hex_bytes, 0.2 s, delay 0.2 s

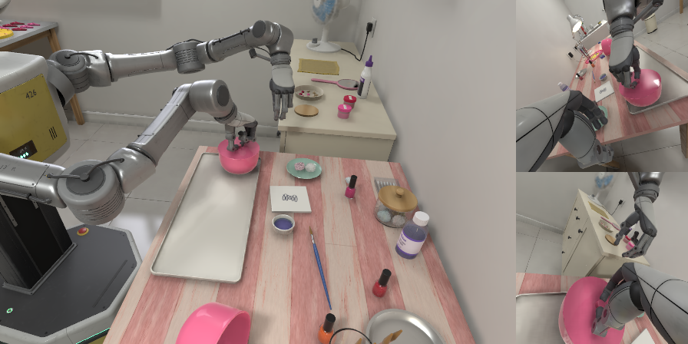R -40 528 830, 1 100 1, 70 -1 72, 2, tips 18 37 121, 19 63 122, 7 48 74, -11 44 65. L 77 475 968, 0 100 0, -18 0 98, 39, tips 14 -23 134, 26 -78 135, 7 -78 135, -11 -43 72. Base. Camera 608, 2 60 80, 100 -3 0

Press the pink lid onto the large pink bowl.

800800800800800800FFF80180F7F18017E87F18008007E580080D7FE8008008008008008009EC800800800800800800800800800800800800800800800
